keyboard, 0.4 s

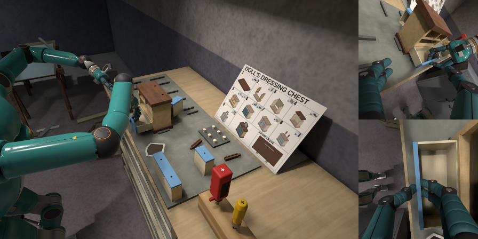R -228 629 842, -5 96 27, 90 -7 42, 2, tips 0 -10 145, 12 9 147, -12 10 146. L -315 564 991, 75 47 -47, -11 -61 -78, 110, tips 0 64 146, 12 -63 147, -12 -62 147. Base. Camera 689, 0 60 80, 100 0 0

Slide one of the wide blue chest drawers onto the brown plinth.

R> d8 w4 x2
